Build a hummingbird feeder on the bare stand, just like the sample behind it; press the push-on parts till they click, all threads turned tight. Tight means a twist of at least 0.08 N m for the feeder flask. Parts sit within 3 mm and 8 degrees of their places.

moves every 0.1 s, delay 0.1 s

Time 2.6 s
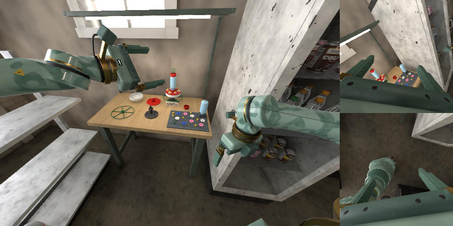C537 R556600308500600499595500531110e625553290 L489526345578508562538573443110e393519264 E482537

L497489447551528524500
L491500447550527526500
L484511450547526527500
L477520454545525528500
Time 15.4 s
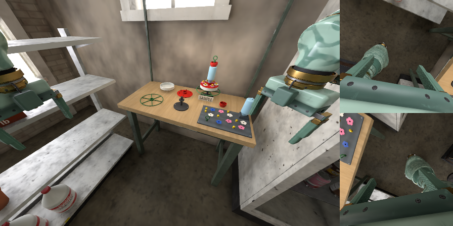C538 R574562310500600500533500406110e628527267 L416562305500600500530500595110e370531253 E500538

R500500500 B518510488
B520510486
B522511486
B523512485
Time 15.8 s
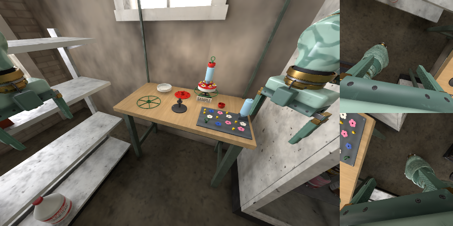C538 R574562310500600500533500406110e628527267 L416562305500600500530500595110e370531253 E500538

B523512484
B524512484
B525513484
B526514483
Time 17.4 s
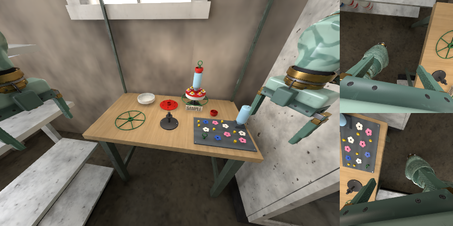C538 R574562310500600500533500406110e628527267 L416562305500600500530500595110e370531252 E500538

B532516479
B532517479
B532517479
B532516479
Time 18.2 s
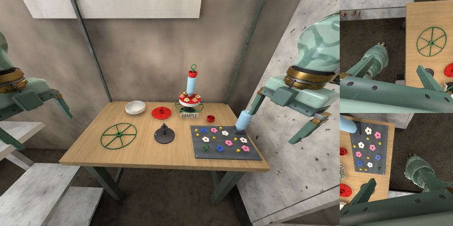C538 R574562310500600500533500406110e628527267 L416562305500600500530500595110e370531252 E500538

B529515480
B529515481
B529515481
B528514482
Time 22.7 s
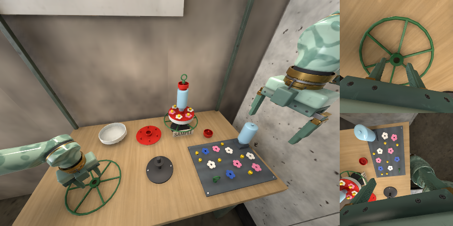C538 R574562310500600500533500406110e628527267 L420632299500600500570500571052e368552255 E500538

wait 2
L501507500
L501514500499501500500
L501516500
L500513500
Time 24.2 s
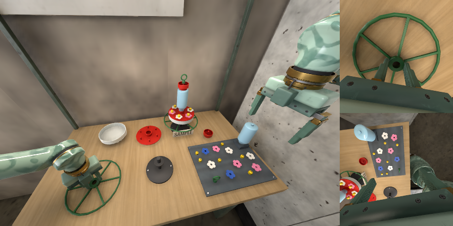C538 R574562310500600500533500406110e628527267 L420639299500600499571500571037e370554257 E500538

L509475503
L522469508500501499500
L534469513
L543471516500501500500
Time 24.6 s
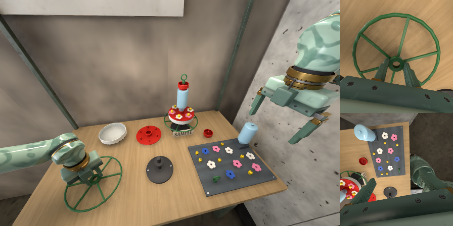C538 R574562310500600500533500406110e628527268 L424630301501600499571500570037e370552259 E500538

L546473517500501500500
L547474517500501500500
L547474517
L547474517500501500500
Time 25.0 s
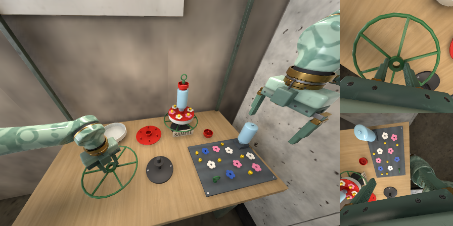C538 R574562310500600500533500406110e628527267 L443619308500600499572501569037e380550275 E500538

L548475517
L549478518500501499500
L549482518501501499500
L547489517501501499500
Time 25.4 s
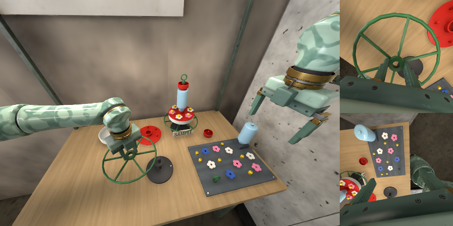C538 R574562310500600500533500406110e628527267 L463609316500600498573501569037e396546291 E500538

L541496515
L530505511500501499500
L518512507
L508510503501501500500
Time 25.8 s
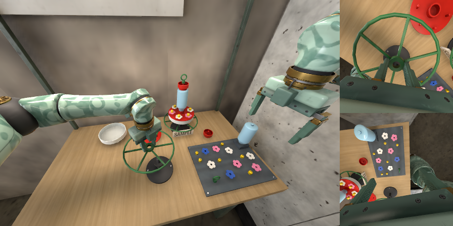C538 R574562310500600500533500406110e628527267 L480607323500600498574501568037e412545300 E500538

hold
hold
hold
hold
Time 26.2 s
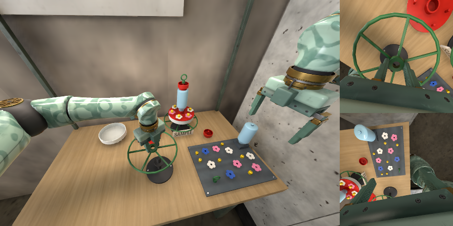C538 R574562310500600500533500406110e628527267 L482609324500600499574500567037e414547301 E500538

L506502492
L513505484
L516506481
L514505483500499501500
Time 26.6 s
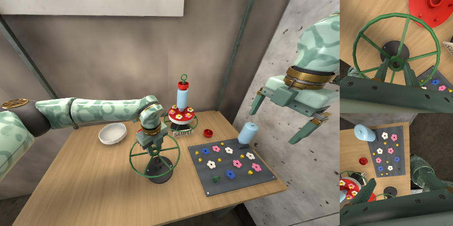C538 R574562310500600500533500406110e628527267 L486611320500600499574500567037e416547301 E500538

L508506489
L503507495500500500500
L500507499
L500506500
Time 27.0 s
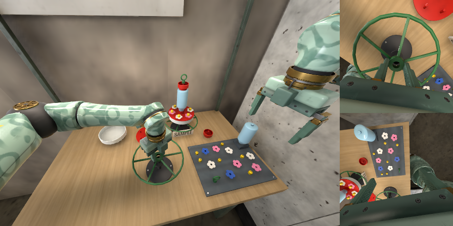C538 R574562310500600500533500406110e628527267 L489614316500600499574501568037e419549302 E500538

L500506500
L500505499
hold
hold
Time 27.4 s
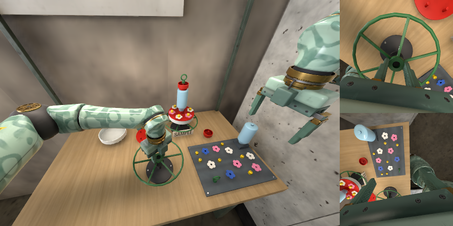C538 R574562310500600500533500406110e628527267 L489616316500600499574501568037e419551302 E500538

L500500500
hold
hold
L500504499
L500510499
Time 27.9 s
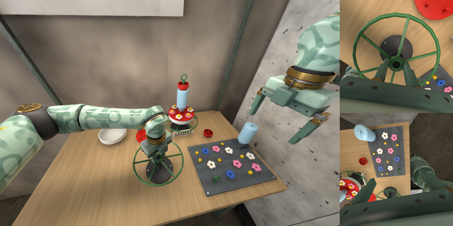C538 R574562310500600500533500406110e628527267 L489617316500600499574501568037e419551302 E500538

L499513500
L499511500
L500507499
L500502499500500500514
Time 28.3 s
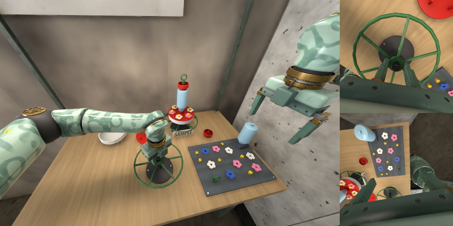C538 R574562310500600500533500406110e628527267 L489622316500600499574501568037e419554302 E500538

hold
hold
hold
L499498501
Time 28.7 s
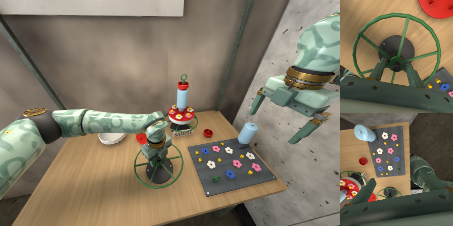C538 R574562310500600500533500406110e628527267 L489622316500600499574501568051e419554302 E500538

L495491506
L490485513500499500500
L483481521500497500500
L475482527500495500477
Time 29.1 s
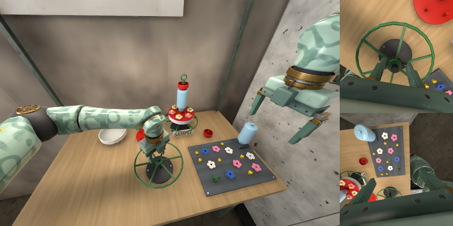C538 R574562310500600500533500406110e628527267 L486618320500600499573501568051e417552301 E500538

L464486524500493500500
L455492519500492500500
L450498516500492500500
L449501516500493500500
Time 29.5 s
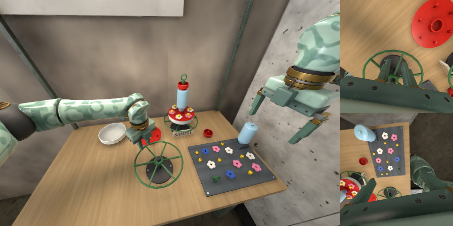C538 R574562310500600500533500406110e628527267 L470613329500600499566501575028e408548298 E500538

L449503516500493500500
L449504516500493500500
L449504516500492501500
L449503516500492501500
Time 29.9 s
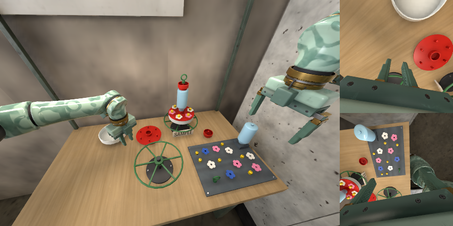C538 R574562310500600500533500406110e628527267 L448615336501600499557501582028e395547290 E500538

L449503516500493500500
L449504515500493500500
L449504515500492501500
L451504515501492501500
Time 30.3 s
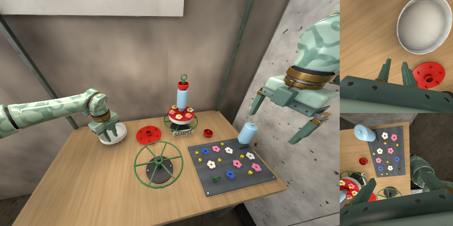C538 R574562310500600500533500406110e628527267 L426616343501600498548501588028e388547284 E500538

L455506514501493500500
L462510512500495500500
L475515508500496500500
L488517504
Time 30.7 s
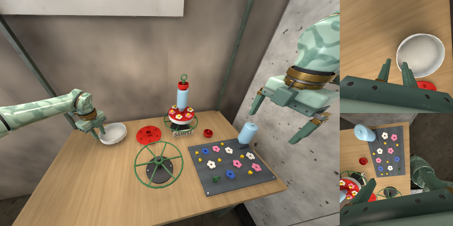C538 R574562310500600500533500406110e628527267 L410619348501600499540501592028e386549282 E500538

L496512501501499501500
hold
hold
hold
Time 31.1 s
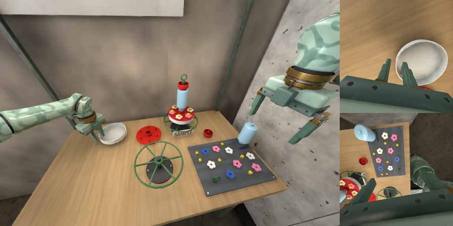C538 R574562310500600500533500406110e628527267 L407624349501600499538501592028e386551282 E500538

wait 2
L502506500
L503513500
L503518499
L502518499
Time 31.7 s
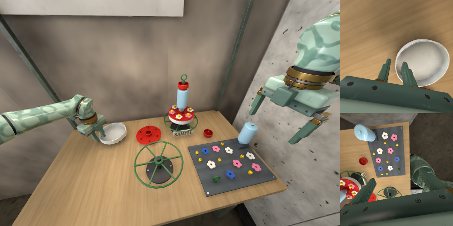C538 R574562310500600500533500406110e628527267 L407627349500600499538501592028e387553283 E500538

L501516499
L500512500
L500507500
hold
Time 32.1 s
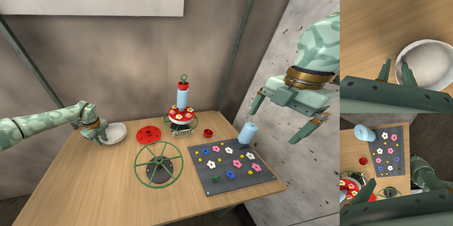C538 R574562310500600500533500406110e628527267 L408634349500600499538501592028e388556283 E500538

hold
L500499499500500500472
hold
hold
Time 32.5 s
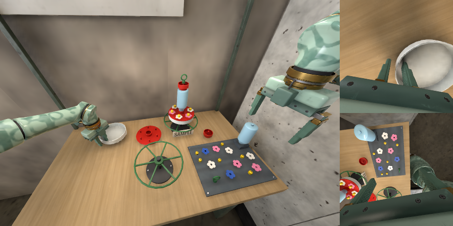C538 R574562310500600500533500406110e628527267 L408634349501600499538501592013e388556283 E500538

hold
L501497499
L504487497
L508476494
L520472485
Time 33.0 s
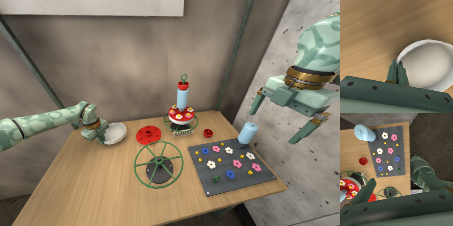C538 R574562310500600500533500406110e628527267 L409633348500600499538501592003e388555283 E500538

L533474477
L540479471
L543482469
L544483468
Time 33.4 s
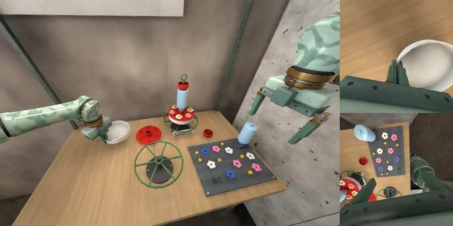C538 R574562310500600500533500406110e628527267 L418623342500600499538501592003e384550280 E500538

L545483468
L546483468
L545483468
L545483468
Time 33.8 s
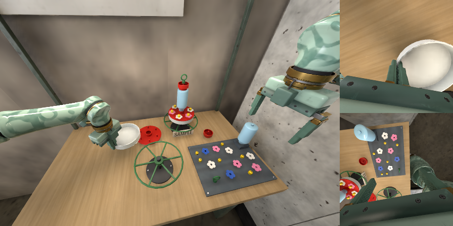C538 R574562310500600500533500406110e628527267 L439615327500600499538501592003e385548281 E500538

L545483468500500499500
L545483467
L545484468e524501519
L542486470
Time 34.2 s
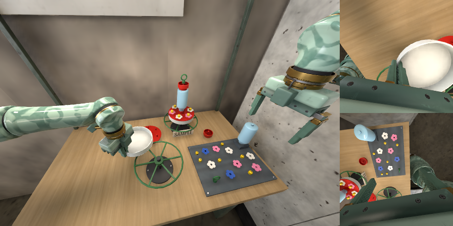C538 R574562310500600500533500406110e628527267 L455609315500600499538501593003e391546287 E500538

L537490474
L527497480
L518504487
L509504493
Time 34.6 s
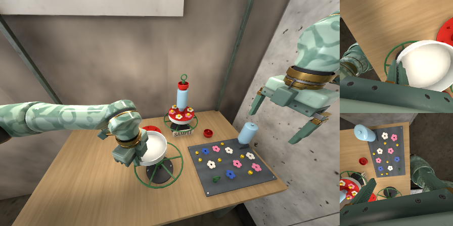C538 R574562310500600500533500406110e628527267 L473604303500600499538501592002e401546294 E500538

hold
hold
hold
L507501497
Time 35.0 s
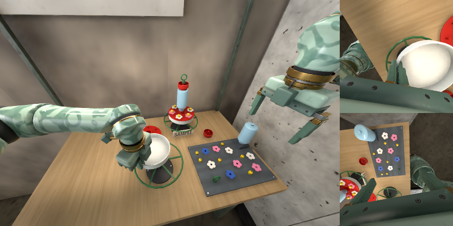C538 R574562310500600500533500406110e628527267 L475606302500600499538501592002e403547295 E500538

L514502495501500500500
L516501494
L515501494
L509503496
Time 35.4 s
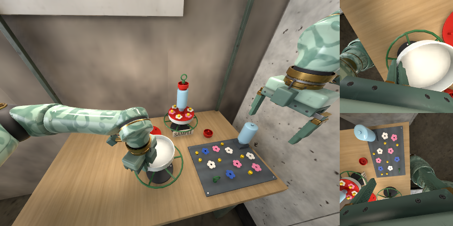C538 R574562310500600500533500406110e628527267 L480606300500600499538501592002e407548298 E500538

L503506498
L500507499
L500506500
L500505500
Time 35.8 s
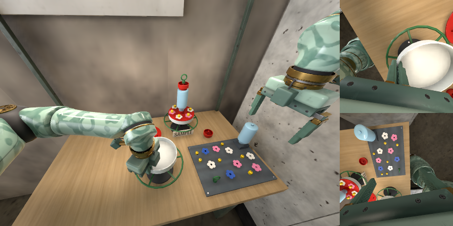C538 R574562310500600500533500406110e628527267 L482609299500600499538501592002e410550299 E500538

L500505499
hold
L500503500
hold
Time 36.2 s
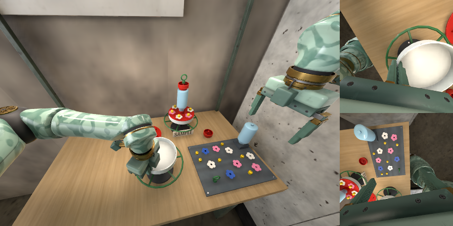C538 R574562310500600500533500406110e628527268 L482610299500600501538499593002e409551299 E500538

hold
L500499500
L500495499
L499493499
L499494499
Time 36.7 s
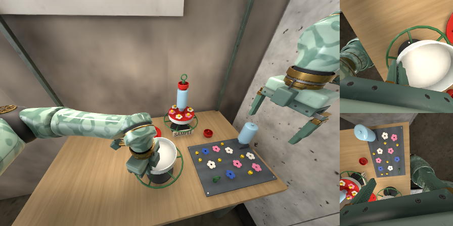C538 R574562310500600500533500406110e628527267 L482609299500600499538501592002e409550298 E500538

L499499499
L499504500
L500506500
L500505500
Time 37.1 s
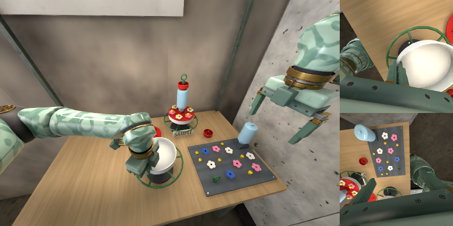C538 R574562310500600500533500406110e628527267 L481610299500600499538501592002e409550298 E500538

hold
hold
hold
L500502500
L500504500
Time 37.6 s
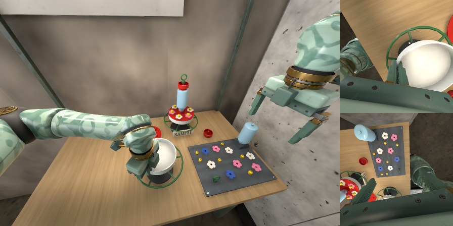C538 R574562310500600500533500406110e628527267 L481611299500600499538501592002e409551298 E500538

L500504500
L500503500500500500524
L500502500
hold
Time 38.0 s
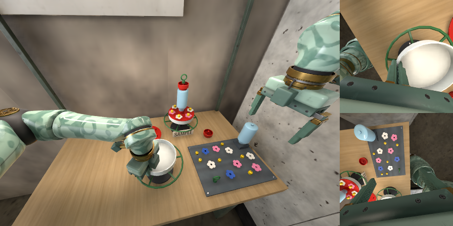C538 R574562310500600500533500406110e628527267 L481613299500600499538501592014e409552298 E500538

hold
L500498499
L500490500
L501482502
L506482513
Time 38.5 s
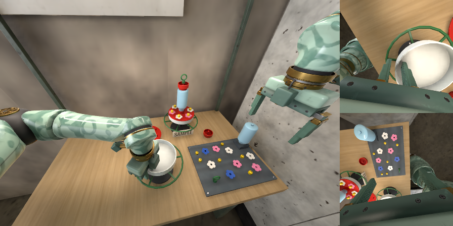C538 R574562310500600500533500406110e628527267 L481612299500600499538501592026e409551298 E500538

L511488524500500500474
L515494531
L515499533
L511508526
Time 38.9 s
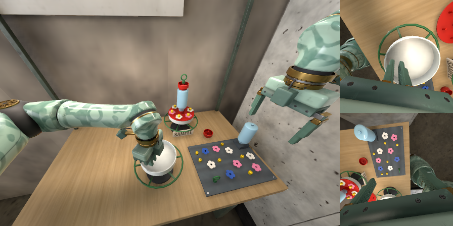C538 R574562310500600500533500406110e628527267 L485606308500600499538501592000e413547300 E500538

L507516517
L503519507
L501518502
L500514500
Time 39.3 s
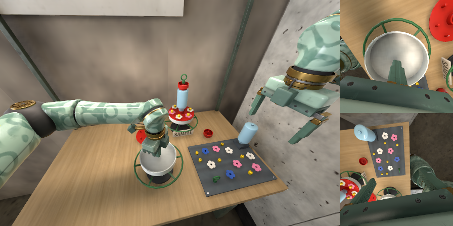C538 R574562310500600500533500406110e628527267 L489612316500600499538501592000e418549302 E500538

L500511500
L500510500e500510499
L500514501
L500515501
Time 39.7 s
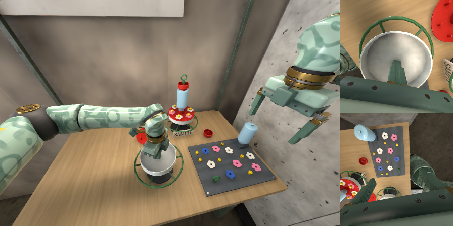C538 R574562311500600500533500406110e628527268 L489615317500600500538500592000e418552302 E500538

hold
hold
L500507500
L500498499
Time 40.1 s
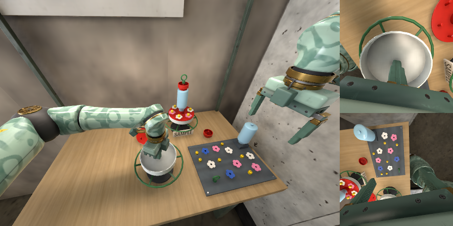C538 R574562311500600500533500406110e628527268 L489615317500600499538501592000e419553302 E500538

L500486500
L498475503501500500540
L493474516501501500540
L487481531500501500535
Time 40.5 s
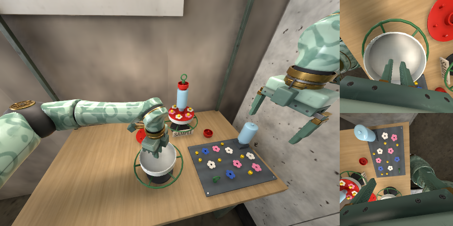C538 R574562310500600500533500406110e628527267 L489610317500600499538500592018e418549302 E500538

L483490542
L481498546
L481505546500501500500
L481510546
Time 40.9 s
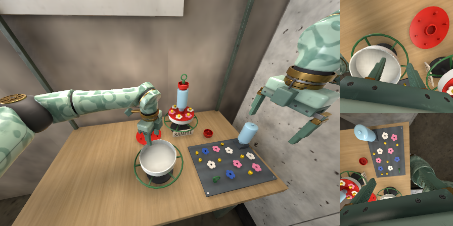C538 R574562310500600500533500406110e628527267 L481606335500600499539501592053e417544302 E500538

L482516545501501500500
L483520544501501500500
L484524541
L485527538501501500500
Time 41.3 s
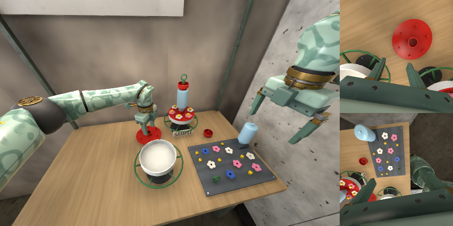C538 R574562310500600500533500406110e628527267 L473613354501600498540501591053e422547303 E500538

L487527534
L489526528
L493525517501501501500
L497522508
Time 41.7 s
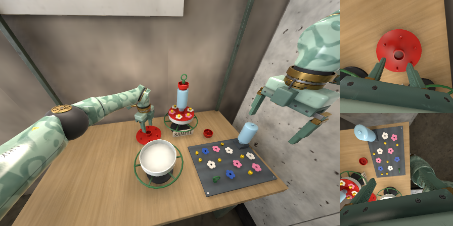C538 R574562310500600500533500406110e628527267 L468624367501600498541501591053e433554305 E500538

L500514502
hold
L500500500
hold
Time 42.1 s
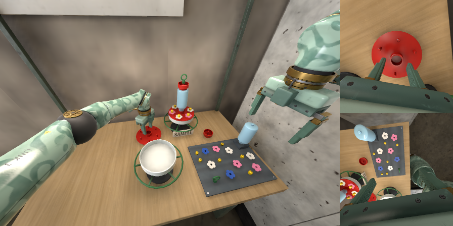C538 R574562310500600500533500406110e628527267 L468629368500600499542501591053e438558304 E500538

hold
L501509500
L501519499500500499500
L501522499
L501517500
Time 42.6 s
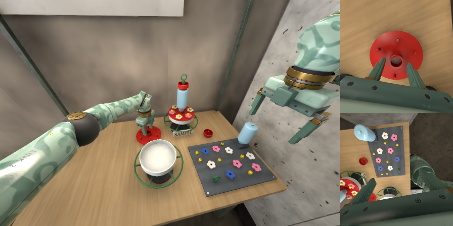C538 R574562310500600500533500406110e628527267 L468633368500600499542501591053e440560304 E500538

L501510500
hold
hold
L499499499500500500460
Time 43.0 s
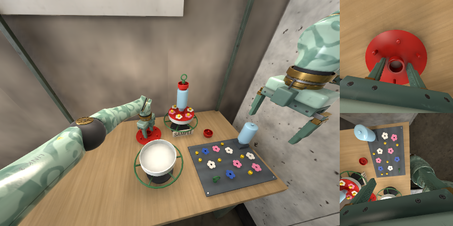C538 R574562310500600500533500406110e628527267 L468638368501600499542500591053e443563303 E500538

L499499499500500500460
L500499500500500500460
L500500500500500500490
L501497499500500500490
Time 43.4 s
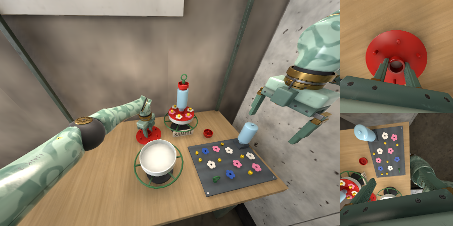C538 R574562310500600500533500406110e628527267 L468637368501600499542501591038e443563303 E500538

L500485498500500500490
L500471496501498500500
L501458491500495500500
L503451485500492500500e468474501
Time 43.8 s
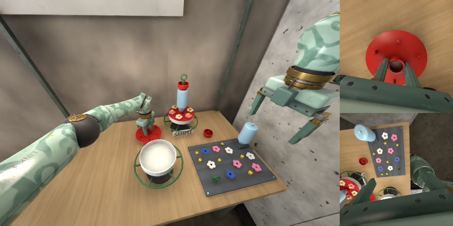C538 R574562310500600500533500406110e628527267 L468632368501600500541500591038e438559304 E500538

L504447480500489500500
L504447477499488500500
L505451470499489500500
L507457463499489500500
